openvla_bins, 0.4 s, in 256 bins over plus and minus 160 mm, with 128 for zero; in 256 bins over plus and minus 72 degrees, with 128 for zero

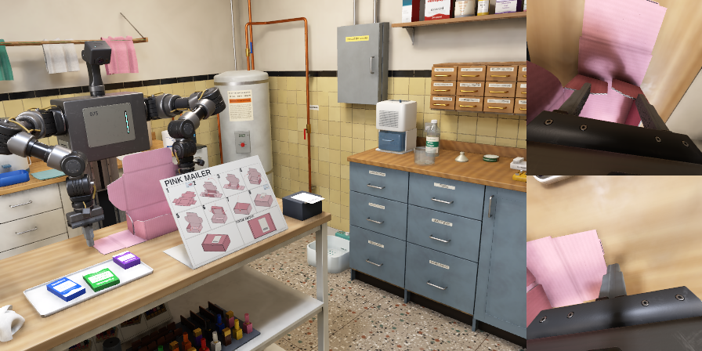R -606 235 1517, 8 97 25, -74 23 -64, 0. L -298 95 1761, 6 96 26, 67 15 -73, 80. Base. Camera 643, -5 -96 -28

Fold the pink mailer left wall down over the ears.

134 136 135 128 128 128 0 128 128 128 128 128 128 186 128 128 128
